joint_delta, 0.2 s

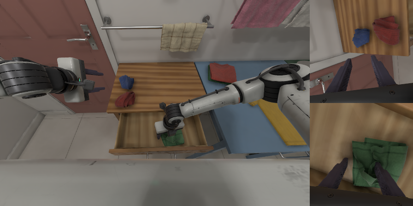R joints 79 21 -119 110 67 -60 -98, 320 -59 728, -1 5 -100, 25 -97 -5, 71. L joints 94 71 -98 140 44 -69 -12, 480 244 999, 71 -5 -70, -70 -2 -71, 51. Torso joints 371. Base. Head 0 56. Camera 141 0 1328, 56 0 -83, 0 -100 0

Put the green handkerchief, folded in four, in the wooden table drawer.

B500500500 E500499
